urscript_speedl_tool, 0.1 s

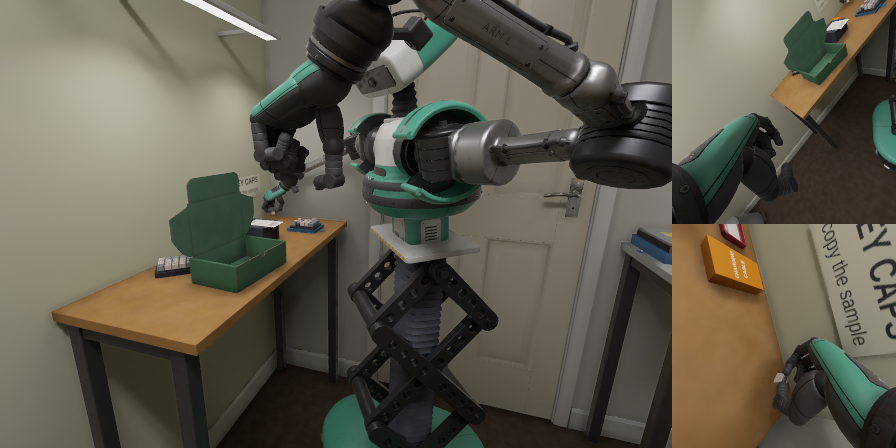R -295 362 1564, -11 93 35, -96 0 -28, 3, tips 18 33 107, 18 58 108, 7 43 66, -9 40 59, -21 39 53. L -36 66 391, -1 100 0, 79 0 -62, 16, tips 17 -25 107, 17 -69 108, 7 -43 74, -10 -40 66, -21 -39 60. Base. Camera 392, 0 26 97, 100 0 0

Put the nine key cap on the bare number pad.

speedl(in_tool([0.111, -0.093, -0.102, 0.22, 0.02, 0.49]), a=5) # right
rq_move(254) # right
set_thumb([0.000, 0.000, 0.000]) # right
set_index([0.000, 0.000, 0.000]) # right
set_middle([0.000, 0.000, 0.000]) # right
set_ring([0.000, 0.000, 0.000]) # right
set_little([0.000, 0.000, 0.000]) # right
speedl(in_tool([0.000, 0.000, 0.000, 0.00, 0.00, 0.00]), a=5) # left
rq_move(212) # left
set_thumb([0.000, 0.000, 0.000]) # left
set_index([0.000, 0.000, 0.000]) # left
set_middle([0.000, 0.000, 0.000]) # left
set_ring([0.000, 0.000, 0.000]) # left
set_little([0.000, 0.000, 0.000]) # left
set_base([0.000, 0.000, 0.00])
